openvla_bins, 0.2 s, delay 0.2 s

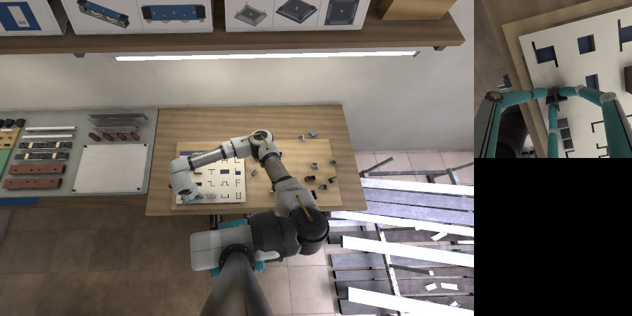R -217 205 1082, 0 36 93, 67 -69 26, 23, tips 0 -17 200, 16 9 200, -16 9 199. Base. Camera 1974, 0 -36 -93

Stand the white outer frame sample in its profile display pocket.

129 123 115 128 128 128 35 128 128 128 128 128 128 128 128 128 128 128 128
